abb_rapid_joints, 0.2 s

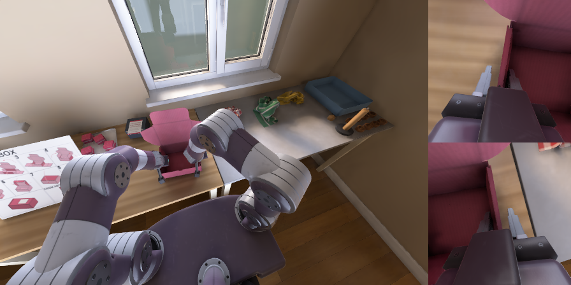R joints -28 3 65 91 -84 21 114, 421 -82 821, 44 -16 -88, -13 -98 12, 36. L joints -15 -9 82 79 -74 10 78, 449 125 821, 46 5 -89, -13 -98 -12, 36. Torso joints 646. Base. Camera 8 -24 1512, 56 -20 -81, -33 -94 0
T_ROB_R: MoveAbsJ [-28.5,2.8,64.6,91.1,-84.0,20.7,114.4], vmax, fine, tool0;
T_ROB_R: g_MoveTo 36.3;
T_ROB_L: MoveAbsJ [-14.6,-9.1,81.7,78.8,-74.4,9.7,77.7], vmax, fine, tool0;
T_ROB_L: g_MoveTo 35.9;
Set_torso [645.9];
Set_base [0.0,0.0,0.0];

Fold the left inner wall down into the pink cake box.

T_ROB_R: MoveAbsJ [-27.8,0.7,67.2,91.2,-89.4,21.5,119.1], vmax, fine, tool0;
T_ROB_R: g_MoveTo 35.9;
T_ROB_L: MoveAbsJ [-13.1,-11.9,85.5,77.3,-78.9,9.2,80.7], vmax, fine, tool0;
T_ROB_L: g_MoveTo 35.6;
Set_torso [644.4];
Set_base [-0.1,0.0,0.0];
